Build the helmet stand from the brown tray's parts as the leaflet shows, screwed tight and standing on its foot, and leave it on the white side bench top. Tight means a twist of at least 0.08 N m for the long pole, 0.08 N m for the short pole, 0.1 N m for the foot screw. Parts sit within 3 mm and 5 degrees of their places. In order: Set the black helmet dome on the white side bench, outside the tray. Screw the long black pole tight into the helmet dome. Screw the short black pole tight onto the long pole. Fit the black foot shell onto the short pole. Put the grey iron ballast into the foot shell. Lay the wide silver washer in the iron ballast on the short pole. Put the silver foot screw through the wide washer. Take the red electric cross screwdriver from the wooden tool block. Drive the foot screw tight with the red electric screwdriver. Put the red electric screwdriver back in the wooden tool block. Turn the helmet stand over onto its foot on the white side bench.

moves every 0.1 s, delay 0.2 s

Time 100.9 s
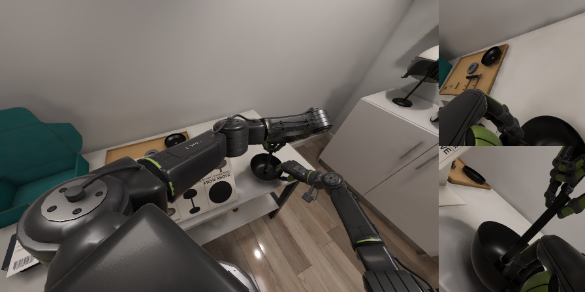C547 R569655349477593529443463573000t514538624i524550624m506552626r490543556l478541551e586604246 L557625363500600500586500448007t517466624i523446624m507441625r491460563l479461557e508572324 E537546

L499500498500553500500t497493498i500502500m500506498r499500497l500500498
Rm500493497 L499500497500556500500t497491498m500507498l500500498
L498500497499556500500t497490497i500503499m500507497r500499497l500499498e450493519
L498501497499556500500i500502499m500506497r500499498
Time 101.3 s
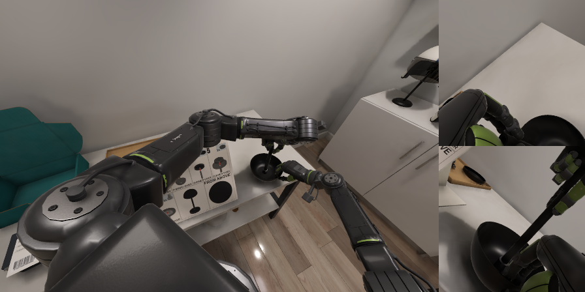C547 R569654349477593530443463573000t514538624i524550624m506552626r490543556l478541551e586604246 L557625363500600501532500405006t517466624i523447624m506442625r490460559l479461554e491573335 E537546

L498501498500556500500t496492497i500501499l500499499
L498501498500556500500t495493498m500505498r500499499l500499499e458492507
L498500499500553500500
L498500500499547499500t495492498m500506498r500498499l500499499e478486504
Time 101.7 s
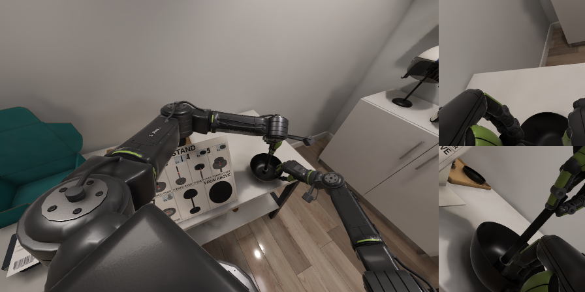C547 R569654349477593530443463573000t515538624i524550624m507552626r490543556l478541551e586604246 L557625362500600500452500413006t517465624i523447624m506442625r490459557l479459552e470571341 E537546

L499501500499540499500t496491497m500507497
L498500501500536499500t496492497m500506498
L498500501500535500500t496493497
L499500502500535500500
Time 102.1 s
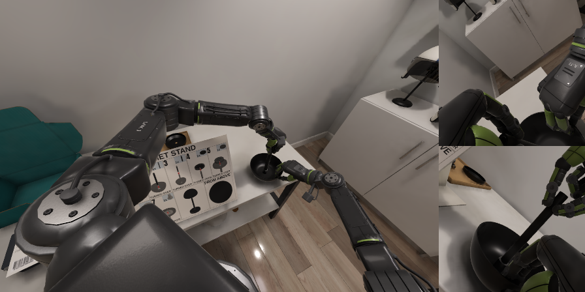C547 R569654349477593530443463573000t515538624i524550624m507552626r490543556l478541551e587604246 L557625362500600500408500461006t516465624i523447624m506441625r490457556l478458551e460565343 E537546

L499500502500535500500
L499500502500538500500t497491497m499508497
L500500501500541500500t497490497m499509496e534517494
L500500500499541500500i499502500
